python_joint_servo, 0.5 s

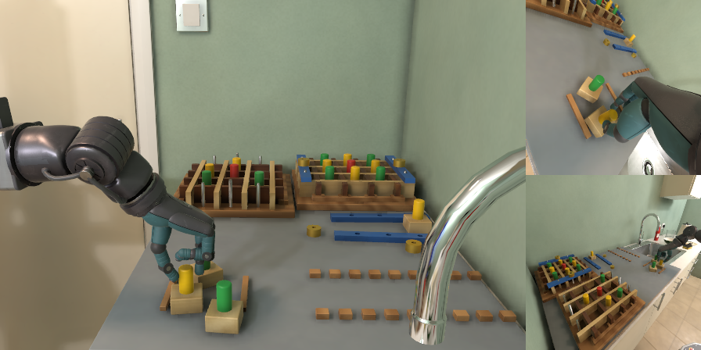R joints 27 96 55 25 -68 -44, 627 -201 985, 0 0 -100, 97 24 0, 9, tips 15 29 122, 15 69 123, 7 36 86, -9 31 78, -18 32 70. Torso joints 629. Base. Camera 555 -880 1338, 26 92 -29, 96 -27 1
arm.servo_j([0.472, 1.676, 0.055, 0.432, -1.195, -0.774])
arm.gripper.move(0.009)
arm.move_thumb(0.015, 0.029, 0.122)
arm.move_index(0.015, 0.069, 0.123)
arm.move_middle(0.007, 0.036, 0.086)
arm.move_ring(-0.009, 0.031, 0.078)
arm.move_little(-0.018, 0.032, 0.070)
torso.move(0.629)
base.move(0.000, 0.000, 0.000)

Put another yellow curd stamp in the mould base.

arm.gripper.move(0.000)
arm.move_thumb(0.016, 0.044, 0.117)
arm.move_index(0.017, 0.054, 0.120)
arm.move_middle(0.007, 0.034, 0.082)
arm.move_ring(-0.008, 0.030, 0.074)
arm.move_little(-0.017, 0.031, 0.067)
